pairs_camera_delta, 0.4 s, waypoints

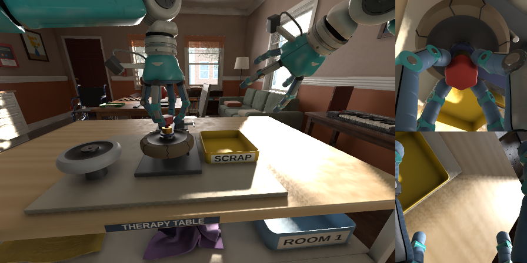R 180 -123 386, -32 31 90, 92 -14 37, 126, tips 0 -73 123, 72 0 123, 0 72 123, -72 0 123. L -70 -30 336, 1 94 33, -99 -5 16, 33, tips 0 23 123, 23 0 123, 0 -23 123, -23 0 123. Camera 234, 0 -94 -35

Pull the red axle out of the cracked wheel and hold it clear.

R: position x=+0 y=+0 z=+0 | L: position x=+0 y=+0 z=+0 rotation rx=+0.5 ry=+53.4 rz=+18.6 grip=+9 thumb thumb_x=+0 thumb_y=+4 thumb_z=+0 index index_x=+5 index_y=+0 index_z=+0 middle middle_x=+0 middle_y=-5 middle_z=+0 ring ring_x=-4 ring_y=+0 ring_z=+0
